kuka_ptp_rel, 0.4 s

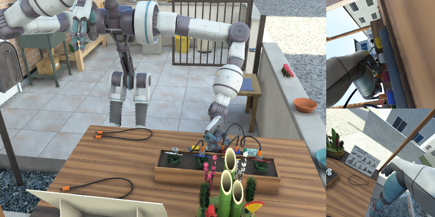R joints 120 21 -63 112 70 -114 81, 597 67 566, 1 0 -100, 100 0 1, 119, tips 21 -14 152, 30 130 154, 6 130 155. L joints -35 82 9 106 101 43 -94, 572 647 80, 77 59 -26, -64 74 -20, 0, tips 16 -45 132, 27 -70 137, 9 -56 78. Torso joints 499. Camera 1709 598 926, -85 -17 -50, -19 98 -2

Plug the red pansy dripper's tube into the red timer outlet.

R: PTP_REL {A1 -0.10, A2 0.29, A3 0.13, A4 0.32, A5 0.10, A6 0.01, A7 0.06}
L: PTP_REL {A1 -5.09, A2 -2.75, A3 9.50, A4 2.89, A5 6.28, A6 -7.95, A7 -12.74}
L: SET_thumb({thumb_x -1.0, thumb_y 6.1, thumb_z 3.4})
L: SET_index({index_x -1.1, index_y -5.6, index_z 4.1})
